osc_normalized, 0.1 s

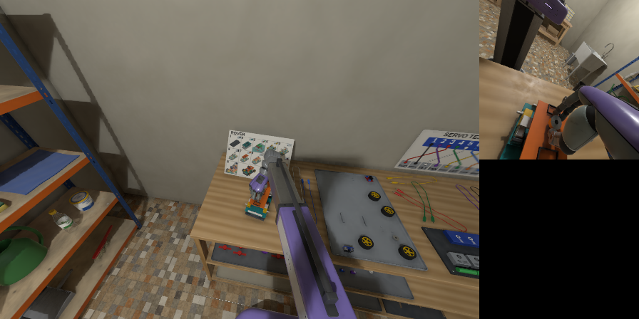R 632 180 914, 0 0 -100, -87 50 0, 23, tips 15 28 122, 24 67 123, 7 66 123, -9 31 78, -18 32 70. Base. Camera 40 186 1680, 75 13 -65, 17 -99 0

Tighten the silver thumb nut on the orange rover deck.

[0.004, -0.001, -0.002, -0.006, -0.002, -0.005, 0.85, 0.000, 0.000, 0.000, 0.000, -0.006, 0.000, 0.000, 0.007, 0.000, 0.000, 0.000, 0.000, 0.000, 0.000, 0.000, 0.000, 0.000, 0.000]
